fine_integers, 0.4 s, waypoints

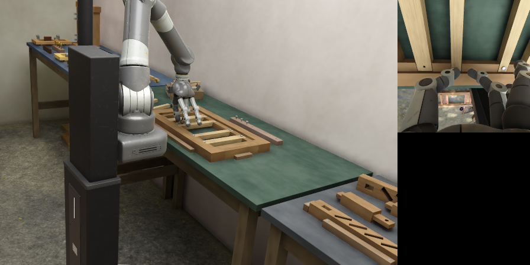R 422 237 973, -1 -7 -100, -3 -100 7, 16, tips 0 -21 176, 30 113 166, 0 19 178, -30 114 165. Base. Camera -623 -1294 1584, 57 75 -34, 81 -58 9
42242,23665,97321,30668,-448,-77,1627,0,-2050,17552,3034,11321,16601,0,1907,17815,-3034,11385,16532,0,0,0

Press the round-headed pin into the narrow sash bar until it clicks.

42160,23697,95624,30630,-451,-35,1766,0,-2169,17554,3034,12384,15798,0,1880,17821,-3034,12363,15726,2,0,-1
